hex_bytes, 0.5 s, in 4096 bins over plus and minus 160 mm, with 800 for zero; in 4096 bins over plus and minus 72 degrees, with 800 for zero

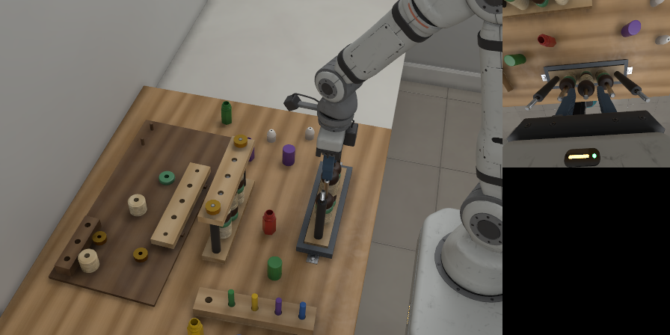R 154 944 907, 0 100 -1, 27 1 96, 41. Base. Camera 1082, -1 72 69, 100 1 0

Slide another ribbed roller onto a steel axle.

BDF74E54280080080097D800800800
